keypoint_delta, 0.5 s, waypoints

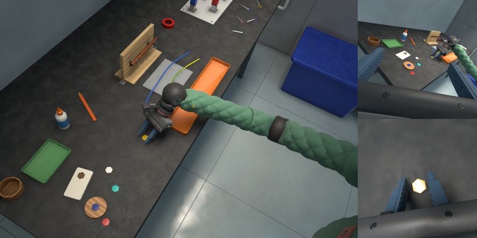R -18 1037 626, -47 79 -39, -64 0 77, 33. L -137 793 4, -20 7 98, 96 -19 21, 110. Camera 1054, 9 82 57, 99 -11 0

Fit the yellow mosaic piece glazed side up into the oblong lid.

R500500499491500513509500491 L500500500500500500500500500
